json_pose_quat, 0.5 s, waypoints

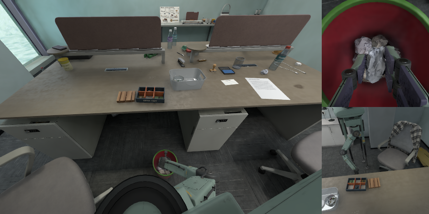R 562 -196 267, 32 -19 -93, -51 -86 0, 28. Base. Camera 231 -29 1336, 65 -25 -72, -36 -93 0
{"arm": {"position": [0.562, -0.196, 0.267], "rotation": [0.048, 0.947, -0.258, 0.184], "gripper": 0.028}, "base": [0.000, 0.000, 0.000]}

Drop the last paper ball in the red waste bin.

{"arm": {"position": [0.562, -0.196, 0.186], "rotation": [0.049, 0.947, -0.258, 0.185], "gripper": 0.027}}
